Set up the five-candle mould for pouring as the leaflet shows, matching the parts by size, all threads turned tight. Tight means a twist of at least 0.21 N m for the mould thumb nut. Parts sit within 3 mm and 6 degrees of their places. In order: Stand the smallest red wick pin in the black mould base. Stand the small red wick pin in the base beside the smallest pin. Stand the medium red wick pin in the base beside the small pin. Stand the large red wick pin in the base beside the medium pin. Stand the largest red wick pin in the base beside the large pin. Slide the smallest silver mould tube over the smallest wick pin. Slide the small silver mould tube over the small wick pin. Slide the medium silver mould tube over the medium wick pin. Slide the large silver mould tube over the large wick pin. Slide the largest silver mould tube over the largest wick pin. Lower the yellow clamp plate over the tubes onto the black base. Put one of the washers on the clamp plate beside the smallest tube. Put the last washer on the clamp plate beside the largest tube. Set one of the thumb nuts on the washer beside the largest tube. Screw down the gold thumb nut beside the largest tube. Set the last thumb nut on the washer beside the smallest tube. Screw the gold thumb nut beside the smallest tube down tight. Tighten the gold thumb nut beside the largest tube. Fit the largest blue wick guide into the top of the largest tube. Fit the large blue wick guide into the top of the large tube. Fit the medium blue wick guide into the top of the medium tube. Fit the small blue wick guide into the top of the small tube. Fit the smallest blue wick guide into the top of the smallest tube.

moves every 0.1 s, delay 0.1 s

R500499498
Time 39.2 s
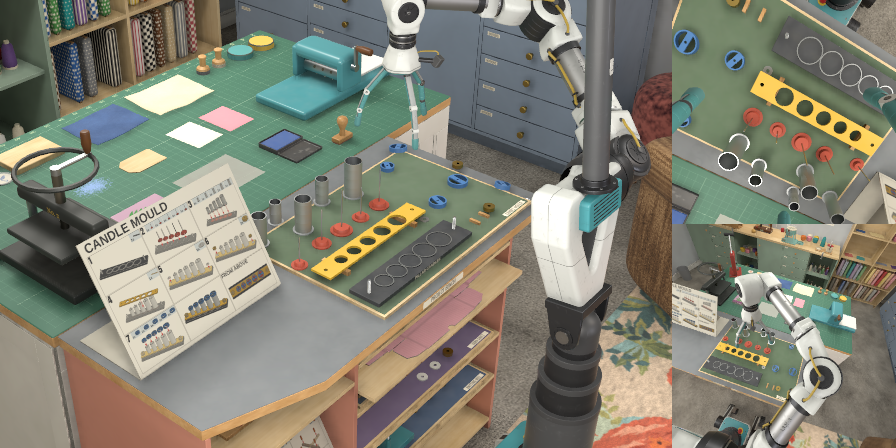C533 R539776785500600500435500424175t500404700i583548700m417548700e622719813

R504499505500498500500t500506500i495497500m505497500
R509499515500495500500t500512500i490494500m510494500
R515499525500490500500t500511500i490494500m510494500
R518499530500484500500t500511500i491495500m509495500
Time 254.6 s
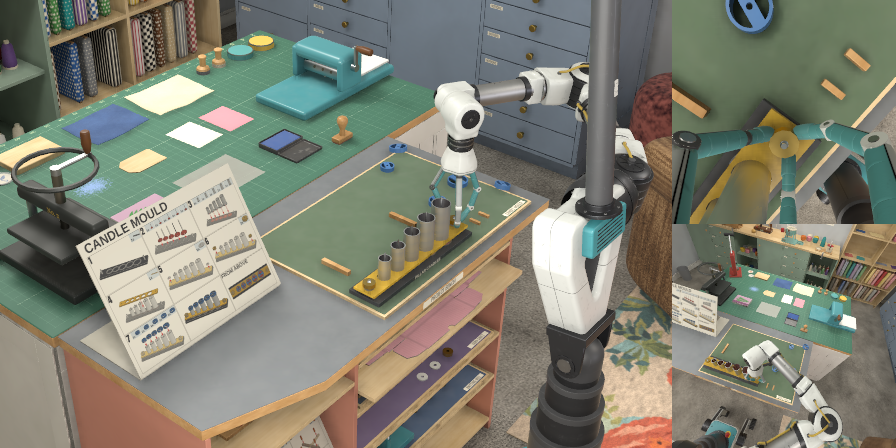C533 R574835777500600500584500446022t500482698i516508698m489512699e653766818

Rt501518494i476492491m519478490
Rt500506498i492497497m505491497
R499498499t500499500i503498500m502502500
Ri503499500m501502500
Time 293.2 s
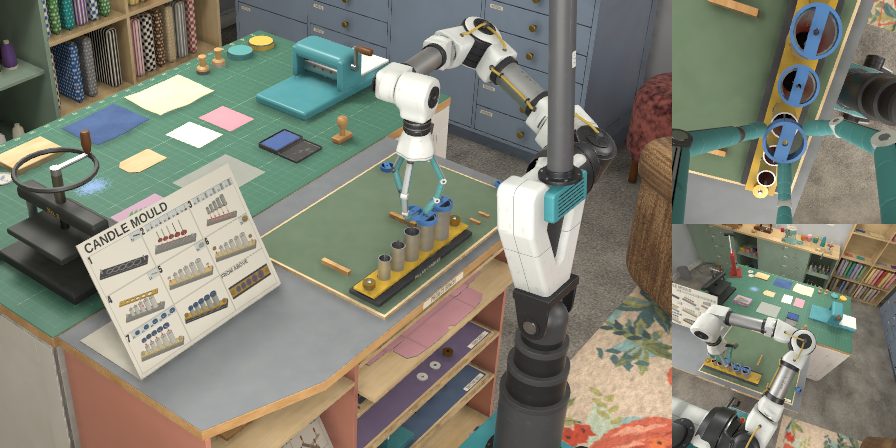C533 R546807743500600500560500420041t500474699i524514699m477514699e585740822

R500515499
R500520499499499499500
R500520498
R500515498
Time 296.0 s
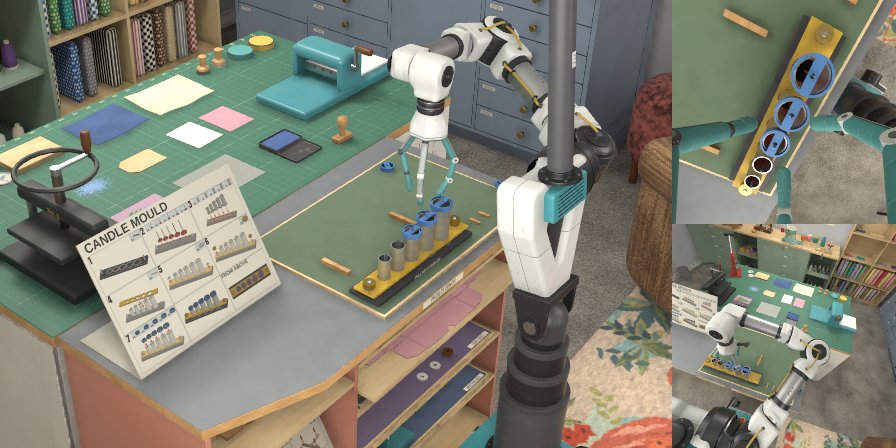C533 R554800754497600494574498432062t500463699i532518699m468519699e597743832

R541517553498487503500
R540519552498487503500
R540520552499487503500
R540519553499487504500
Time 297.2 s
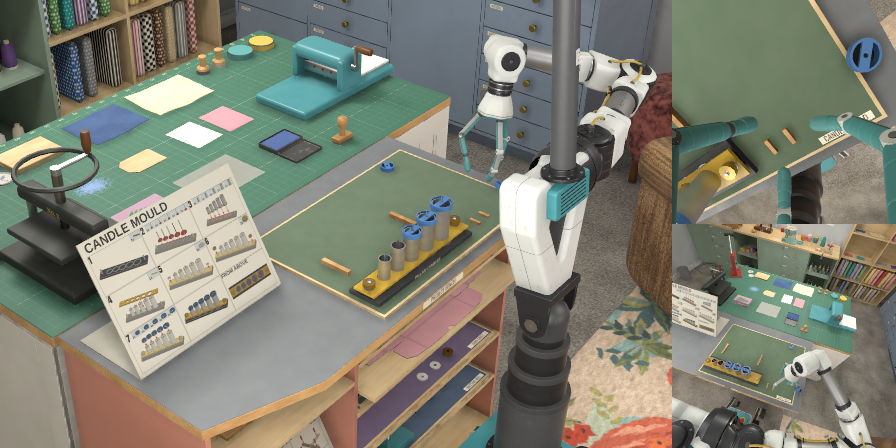C533 R596820811487598483596508473062t500463699i532518699m468519699e686773838

R540520553500487505500e552503463
R538523550500487505500e541503467
R530525541500489505500e529501474
R523526529500491504500
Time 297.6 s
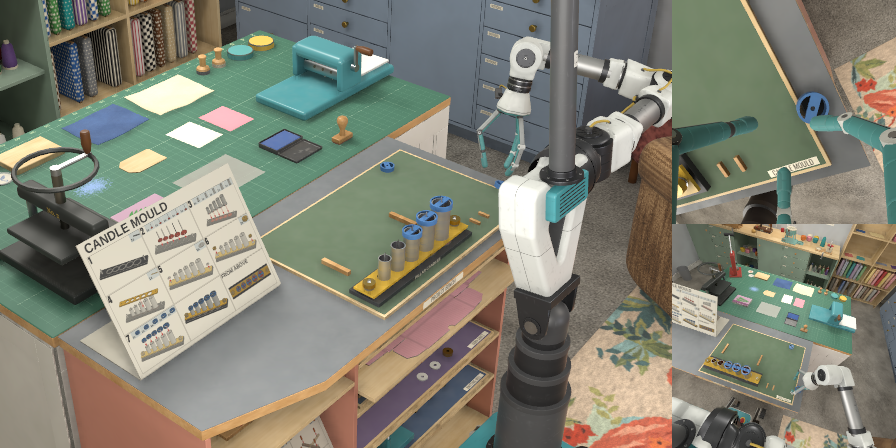C533 R609828829484597480598514487062t500463699i533518699m468519699e705774826

R512519515
R505509506
hold
R500499499501500500500
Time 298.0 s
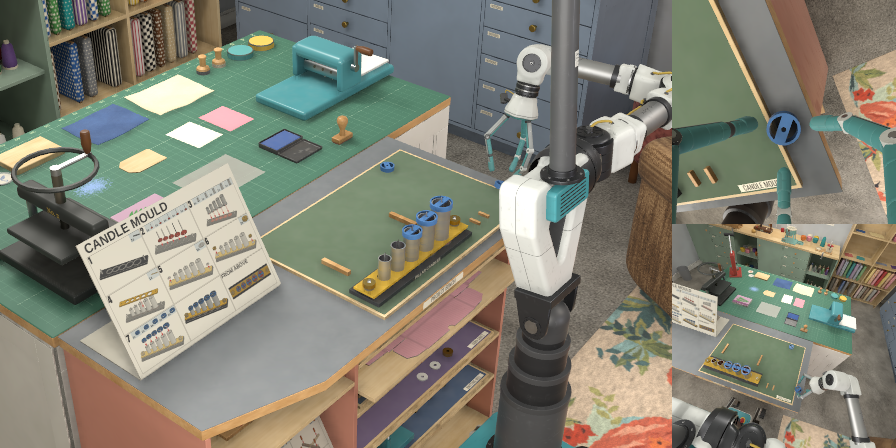C533 R614834835482596478598517493062t500463699i533518699m468519699e710774821

hold
R499500498t500503500i498499500m502499500
R497509496t500505500i496498500m504497500
R496519494500500499500t500505500i496498500
R495523493t500504500i496498500m504498500
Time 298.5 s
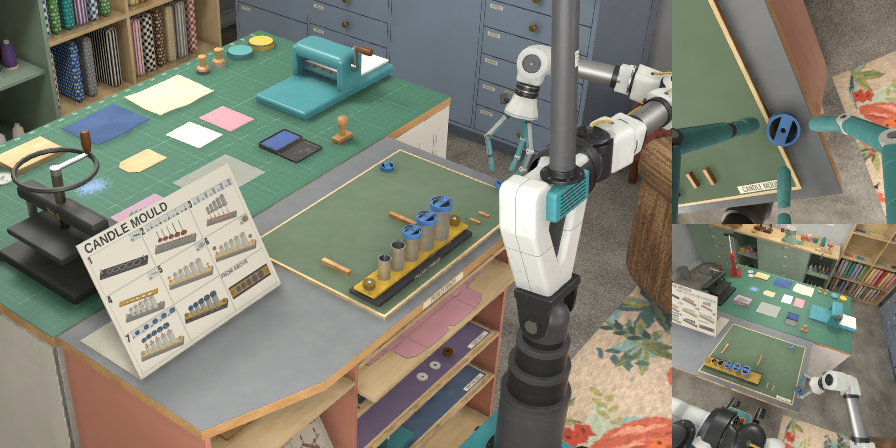C533 R614835835482596479598517494057t500466699i531517699m470518699e710774821

R496519494t500504499i495497499m505497499
R497511495t500501500i498499500m502499500
Rt500504499i496498499m504498499
Rt500499501i501501501m499501501
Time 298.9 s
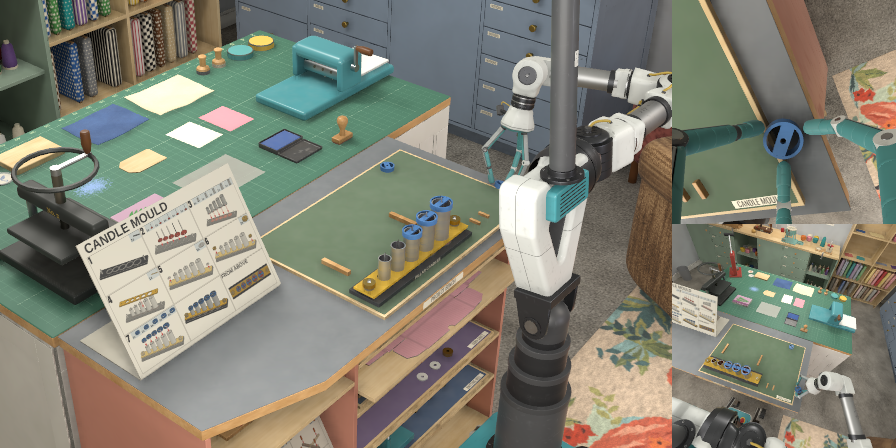C533 R612842833483596479599516494046t500470699i526515699m475515699e709774822

hold
hold
Rt500505500i496498500m505497500
hold
Rt500505500i496498500
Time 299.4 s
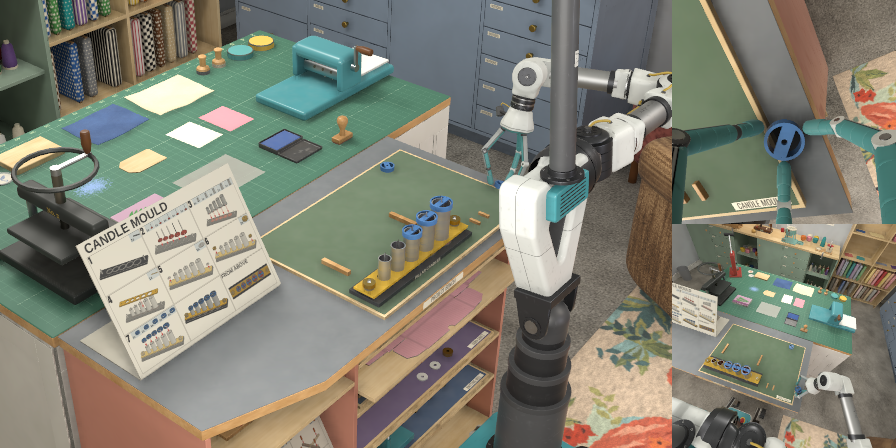C533 R612842833483596479599516494045t500471700i525514699m475514700e709774822

Rt500503499i496498499m505497498
Rt500507498i491495498m509495497
Ri491495497
R501497499
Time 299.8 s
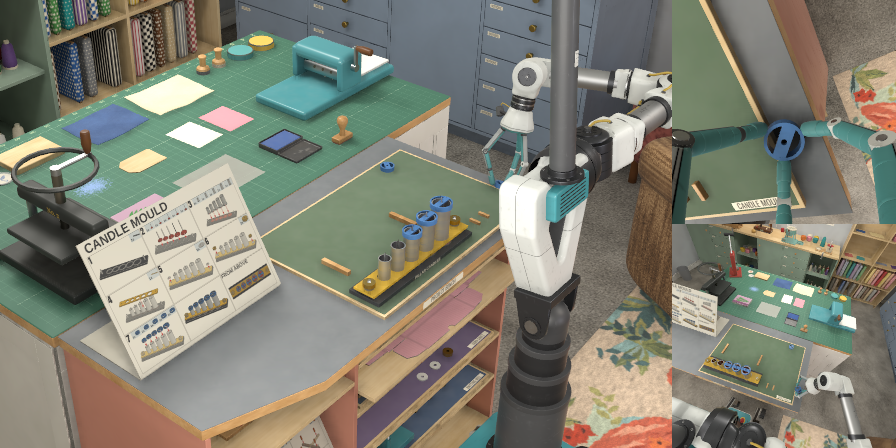C533 R612842833483596479599516494038t500475699i522513699m478513699e709774822

R501492500
R502479501501501499500
R501466500501503499500
R494454491501506498500
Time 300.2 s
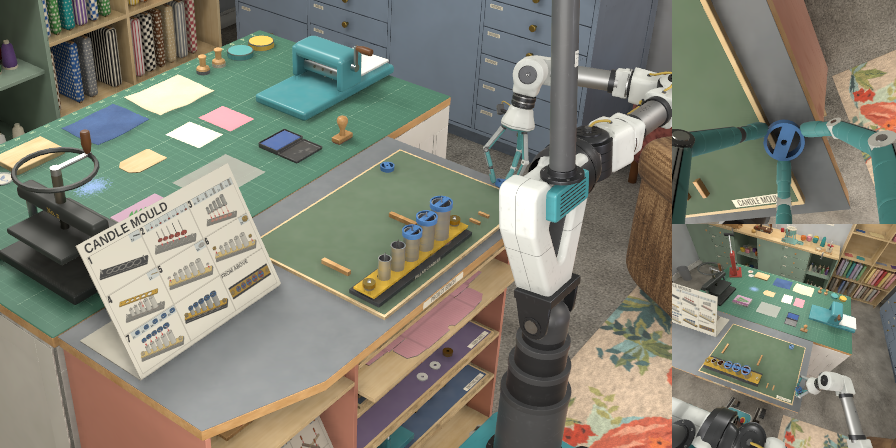C533 R613840833483596479599516493038t500475699i522513699m478512699e709774822

R486450479501508497500
R476456465501509495500
R469466456501510495500
R464476450501511495500
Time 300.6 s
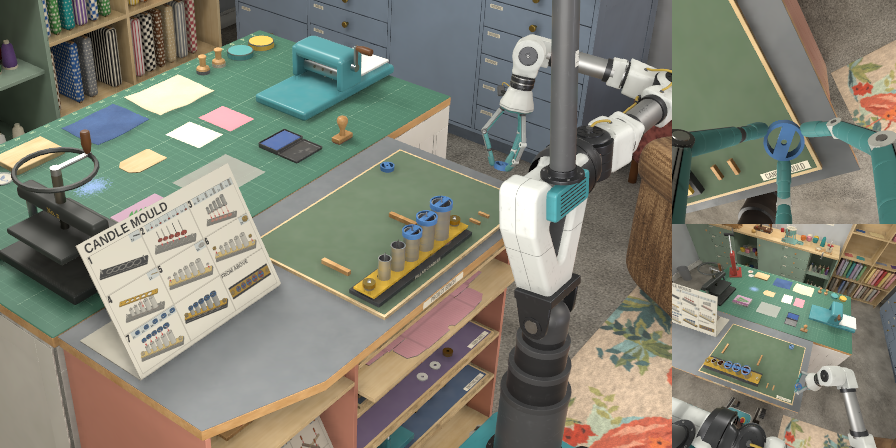C533 R609825828485597482598513485038t500475699i522513699m478512699e705774826

R462480447501511496500
R462482446501511496500e445496533
R462482446500511497500e439491529
R462482446501511497500e434487527
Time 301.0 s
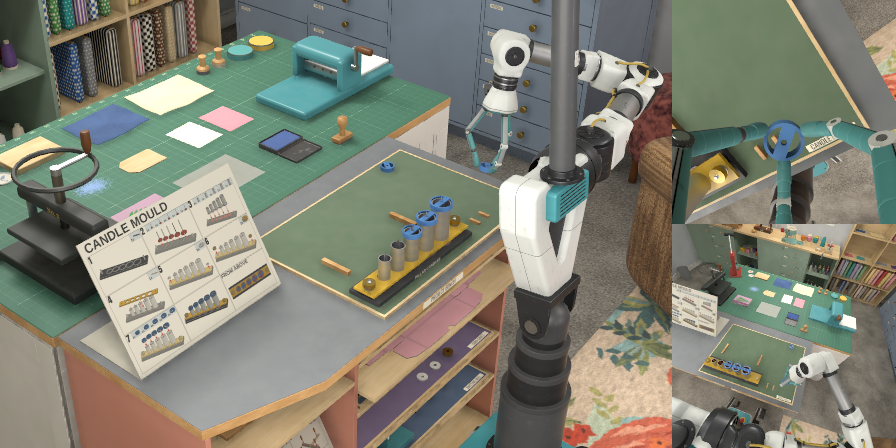C533 R596817811488598485596508473038t500475699i522513699m478512699e687774838

R463482446501511497500e427483522
R463483446501511496500
R462482447501511496500
R462482446501511497500
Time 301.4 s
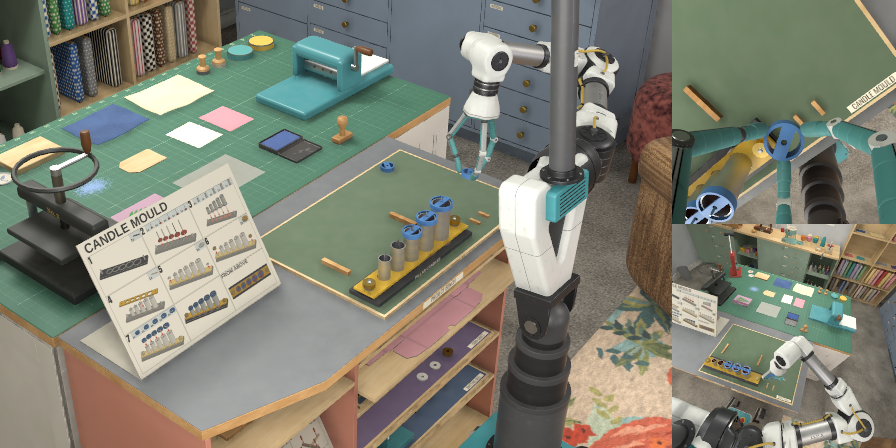C533 R583811794490599488592504461038t500475699i522513699m478512699e660768847

R462482446501511497500
R463482446501511498500e424468487
R463482446502511497500
R463483446502511498500
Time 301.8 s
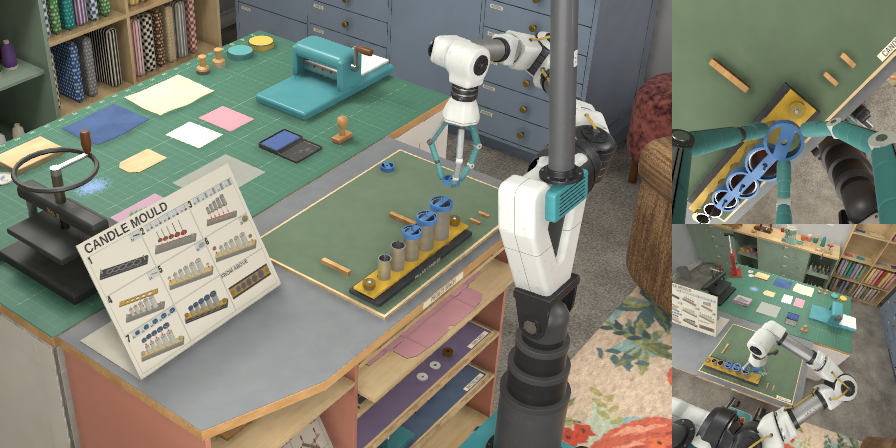C533 R570806776493599491586501449038t500475699i522513699m478512699e628758847

R462483446502511498500
R462483446502511498500
R463483447502511498500
R463485446502511498500
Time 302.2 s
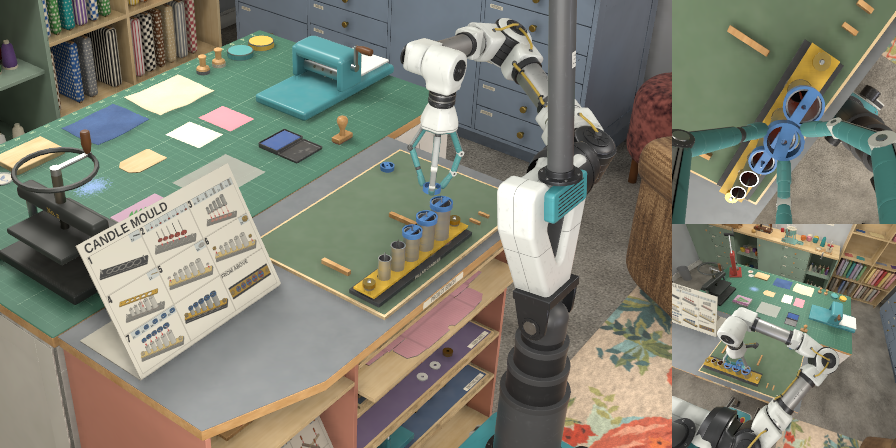C533 R556800758496600495578500438038t500475699i522513699m478512699e603745835

R463489447502511498500
R465505450502511498500
R470522457502510499500
R480534471501509499500
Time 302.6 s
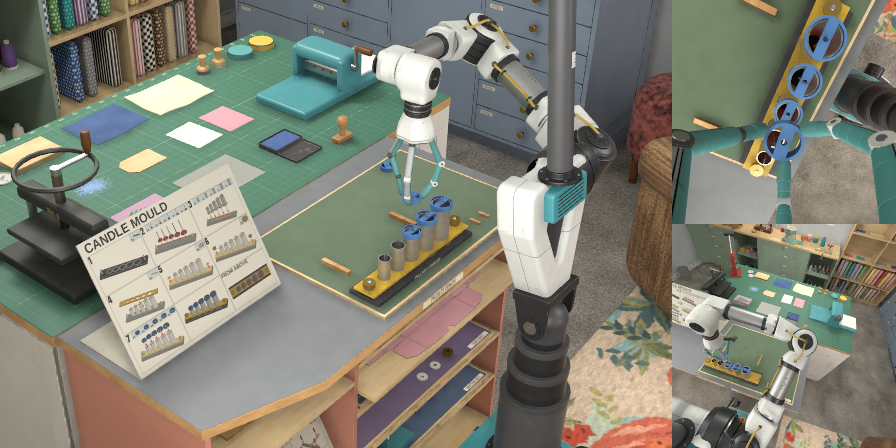C533 R543796740499600498569500428038t500475699i522513699m478512699e584737819

R489536484501507500500
R497525493
R500513497
hold
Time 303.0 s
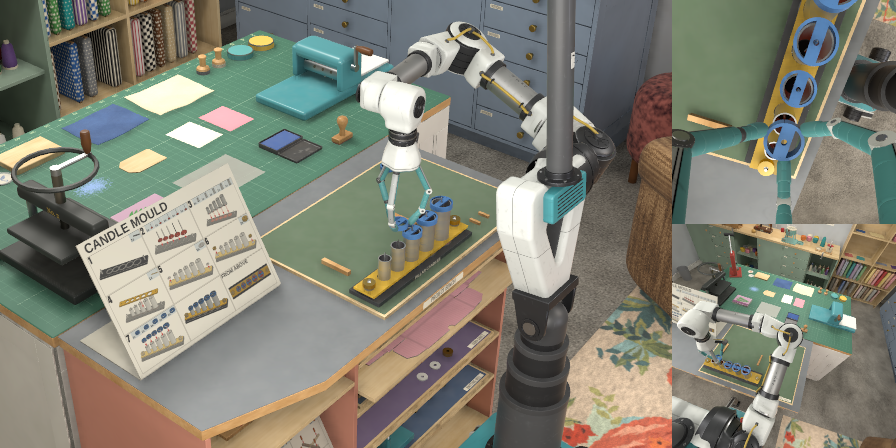C533 R538808733500600500562500422038t500475699i522513699m478512699e576739813

hold
hold
R500507498i492496498m509497498
R500515498
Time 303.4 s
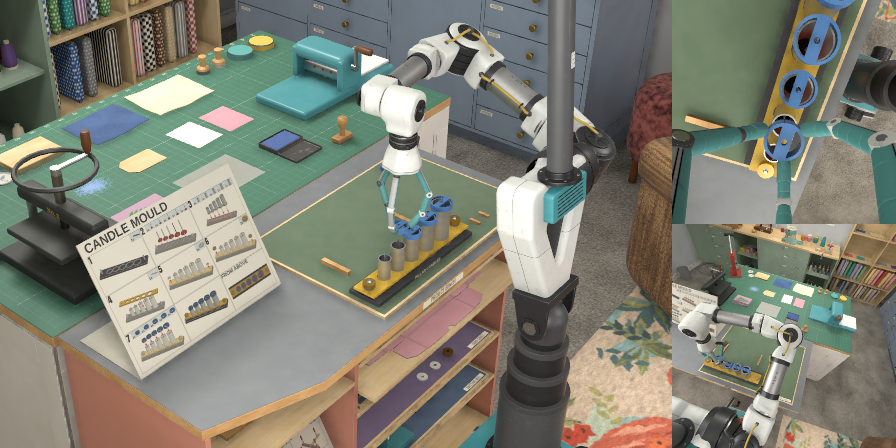C533 R538809732500600500562500422038t500475699i522513699m478512699e575740813

R500520498500500499500
R500519498
R500515498
R500511498500499500500
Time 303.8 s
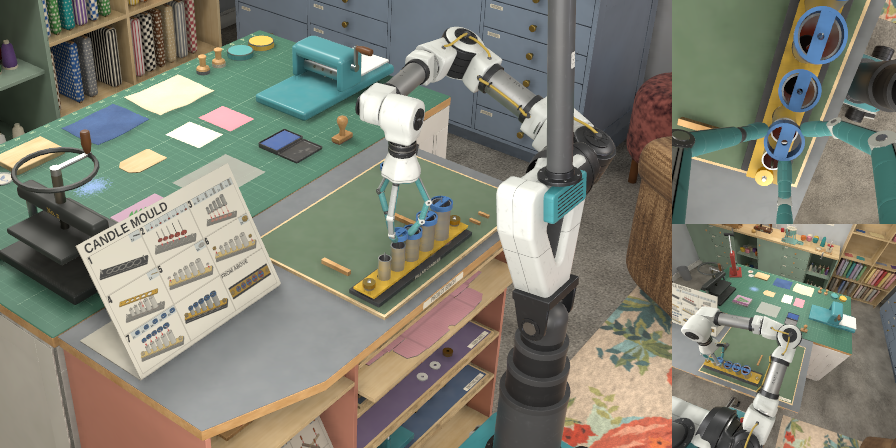C533 R538815732501600500562500422038t500475699i522513699m479513699e574743813

R500509499
R500509499
R501510499
R500510498
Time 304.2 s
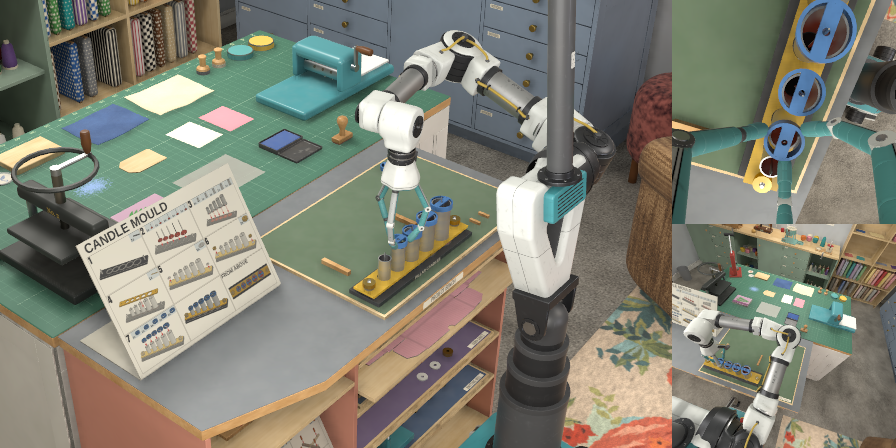C533 R538819732501600500563499422038t500475699i522513699m479513699e573745813

R500507498
hold
Rt500505499i491496498m508495498
hold
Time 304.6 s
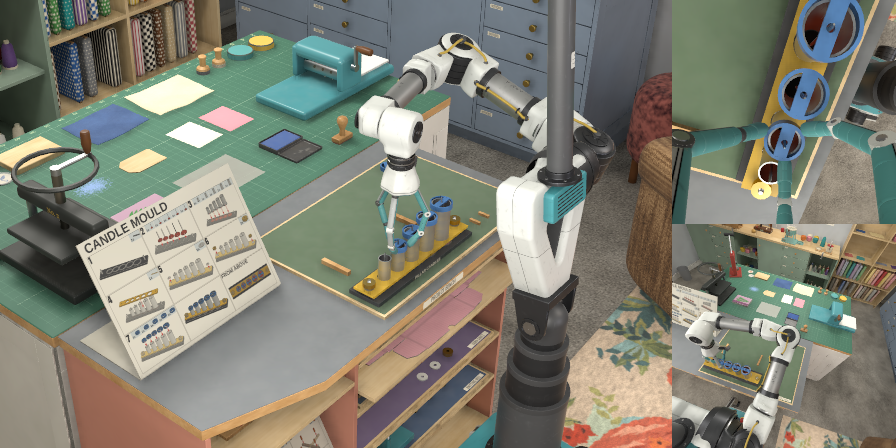C533 R538822732501600500563499422038t500475699i522513699m479513699e573746813

hold
Rt500503499i495498499m504498499
Rt500501500i500499500m500501500
Rt500499500i501500500m499501500
Rt500498500i502501500m499501500
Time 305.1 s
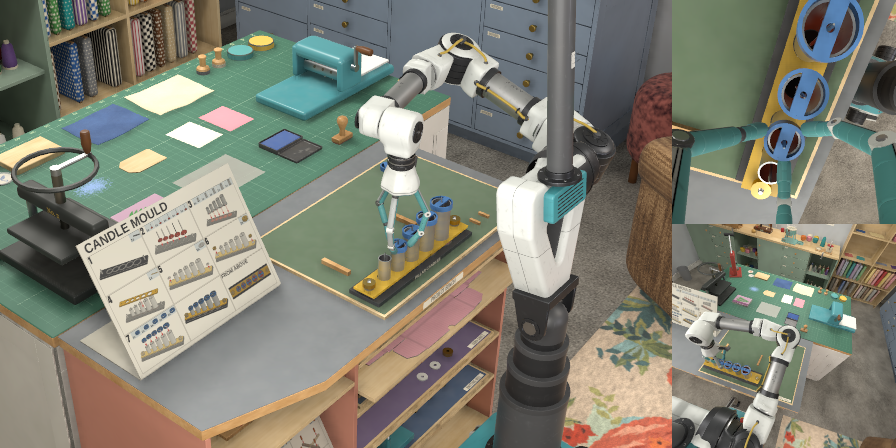C533 R538822732501600500563499422039t500475699i522513699m478513699e573746813

Rt500497500i502501500m498501500
R500497499t500497500i502501500m498501500
R500484500t500492500i506504500m493504500
R500468504
R500457518
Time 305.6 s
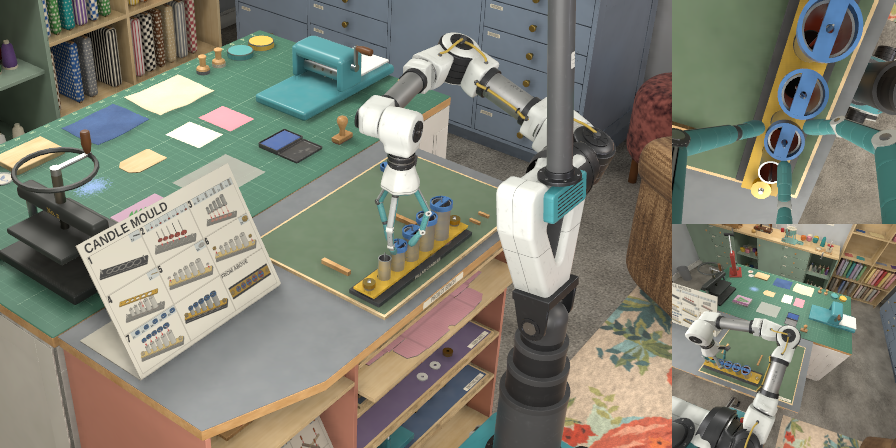C533 R538821732501600500563499422049t500469699i527515699m474516700e573746813

R500458534501499500500
R500473551501495500500i501500500
R500491560500492500500
R499505565500490500500
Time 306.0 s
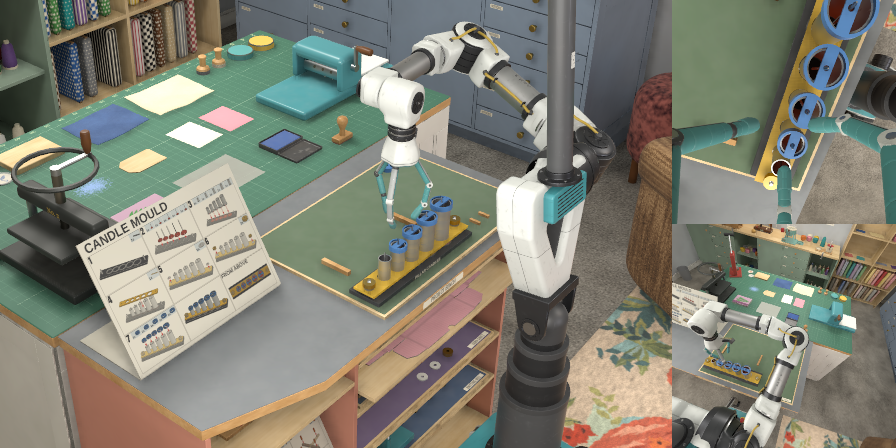C533 R538807742500600500564500423058t500465699i530518699m470518700e581741819

R500511567500490500500e540521537
R500513566501490500500e539520532
R500514566501489500500e540519529
R499514565501489500500
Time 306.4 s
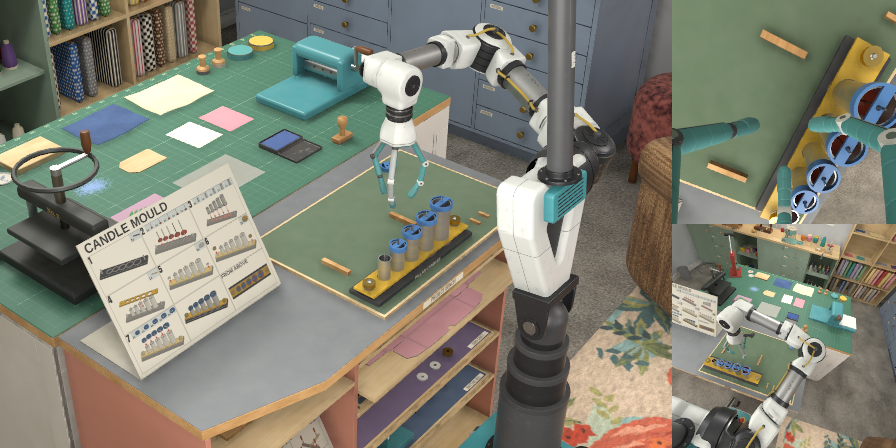C533 R538810766500600499573499432058t500465699i531518699m470518700e595748833

R499514566501489500500
R499513566501490500500
R500513566501490500500
R500514566501490500500
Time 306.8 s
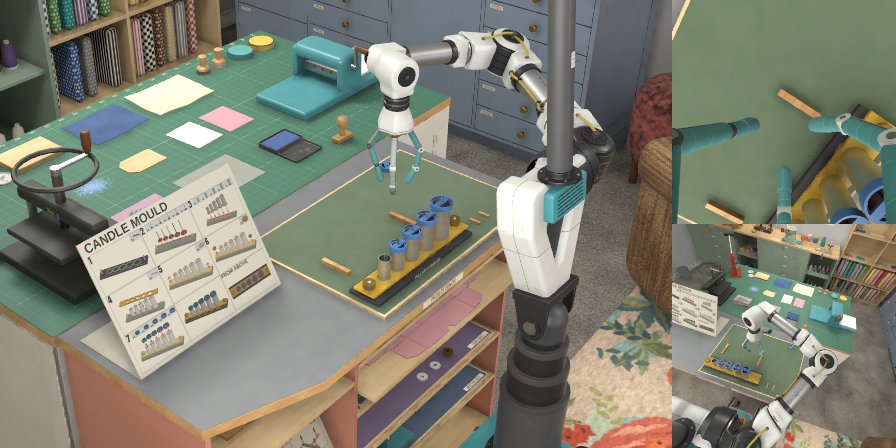C533 R537815789500600499581499442058t500465699i531518699m470518700e609755841

R499514566501489500500
R499514566501489500500
R499514566501489500500
R500514566501490501500e521509506
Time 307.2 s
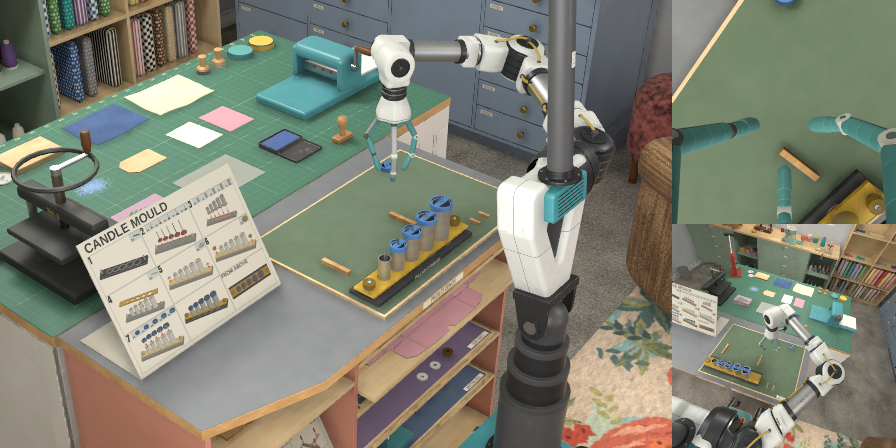C533 R537820813501600499588499453058t500465699i531518699m470518700e619761845

R500514566501490501500
R500514566501489501500
R500516563501489500500
R500519554501492500500
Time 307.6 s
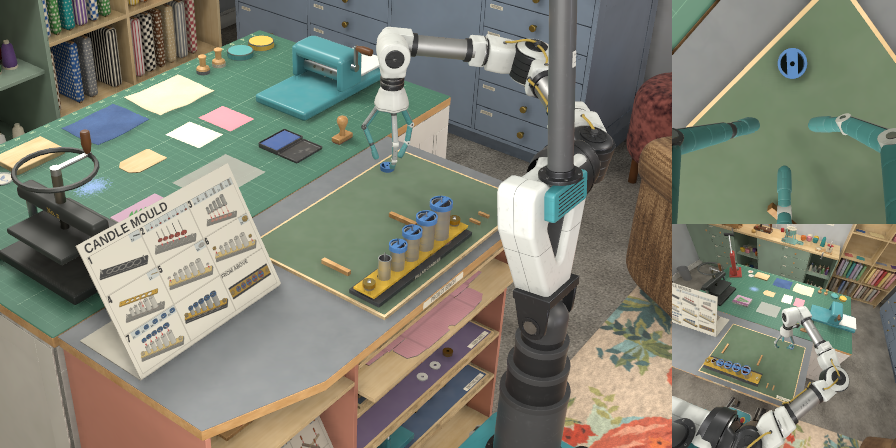C533 R537826837500600499593500464058t500465699i531518699m470518700e625764847

R500519541501495500500
R500513523501497501500
hold
hold
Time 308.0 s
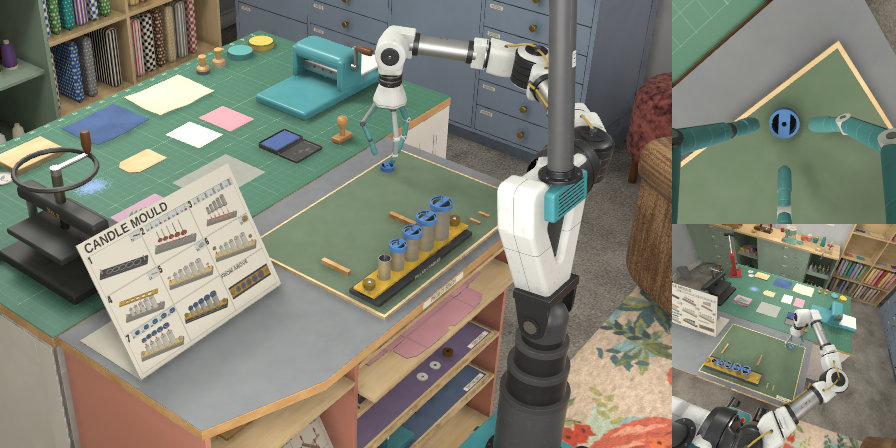C533 R537832853501600499596499472058t500465699i531518699m470518700e626767848

hold
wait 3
R500498498
hold
hold
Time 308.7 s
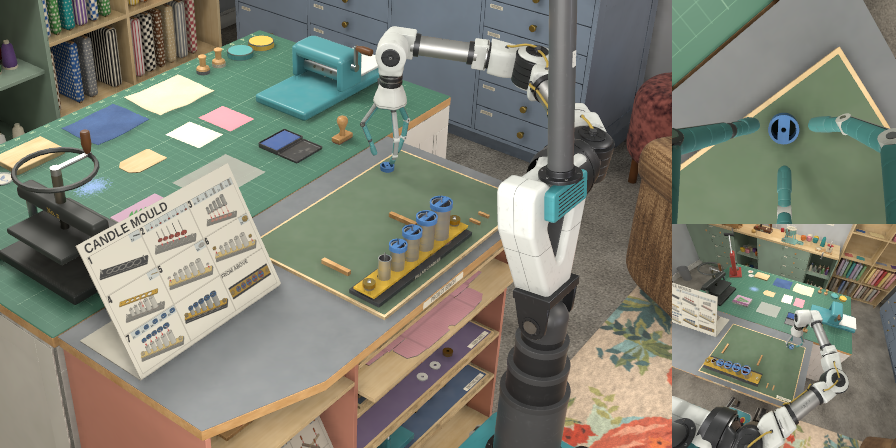C533 R537833854500600500596500472058t500465699i531518699m470518700e626768848

R500509499t500505500i496498500m504497500
R500520499
R501525499t500505500i496498500m504497500
R500520499t500502500i497498500m503498500
R501511498t500506499i491495498m509495498
